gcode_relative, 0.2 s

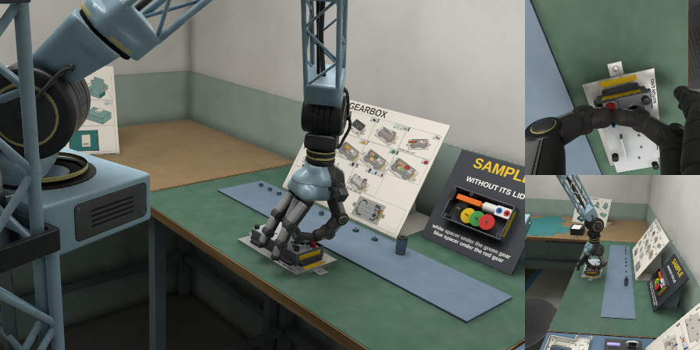R 559 -211 50, -1 1 -100, -84 54 1, 0, tips 0 -11 155, 30 95 176, 0 9 158, -30 101 174. Camera -465 -759 579, 79 53 -32, 57 -82 5

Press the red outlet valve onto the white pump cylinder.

G91 G1 X0.4 Y0.4 Z3.1
M100 (thumb) 0.0 -7.0 3.0
M100 (middle) 0.0 12.1 6.8
